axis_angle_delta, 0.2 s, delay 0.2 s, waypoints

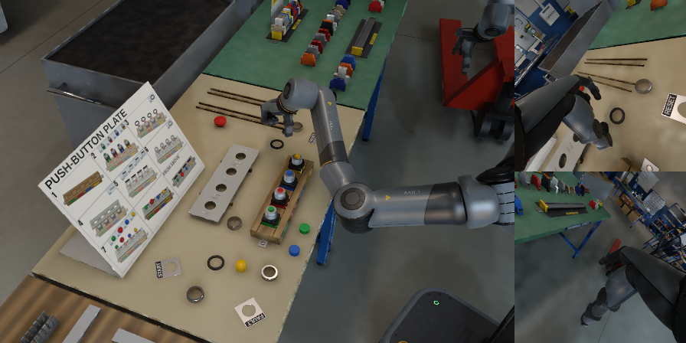R 442 -430 152, 0 0 -100, 58 -82 0, 96, tips 17 -13 122, 29 106 123, 6 107 125, -18 107 121. L 718 163 76, -1 0 -100, -98 20 1, 30, tips 17 -15 108, 27 -78 109, 6 -44 74, -13 -40 67. Base. Camera 20 1018 991, 48 -52 -71, -74 -67 0

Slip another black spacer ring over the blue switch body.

right position: 0.0 0.0 0.1
left position: 1.4 -0.6 -5.0; rotation: 0.03 -0.64 -0.77 0.9; gripper: 3.0; thumb: 0.0 0.1 0.0; index: -0.1 0.0 0.0; middle: 0.0 0.0 -0.1; ring: 0.0 0.0 0.0
base: 0.0 0.0 0.1
